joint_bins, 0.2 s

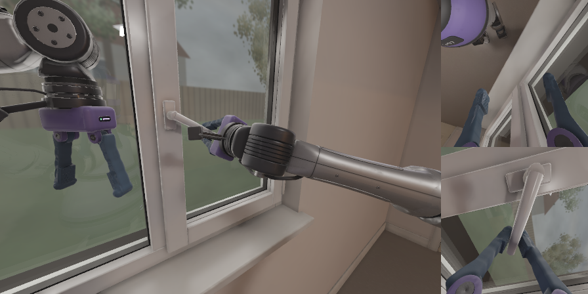R joints 101 12 -76 100 -155 48 10, 533 141 1375, 72 69 3, 30 -35 89, 8. L joints -18 128 58 110 138 -104 52, 323 272 1313, 0 0 -100, 0 100 0, 100. Torso joints 285. Camera 130 17 1427, 95 20 -22, 21 -98 0

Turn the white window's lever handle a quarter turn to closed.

115 122 137 132 121 138 149 0 128 128 128 128 128 128 128 255 128
